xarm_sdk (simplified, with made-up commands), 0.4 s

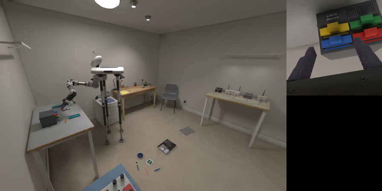R 568 536 148, 61 35 -71, -50 86 0, 69. Base. Camera -227 1995 784, -18 -92 -33, -98 19 2
arm.set_servo_cartesian([567.6, 536.4, 147.7, -179.6, 45.1, -149.6])
arm.set_gripper_position(537)
base.move(0.0, 0.0, 0.0)

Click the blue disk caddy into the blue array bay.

arm.set_servo_cartesian([547.5, 524.5, 183.7, -179.5, 44.9, -149.7])
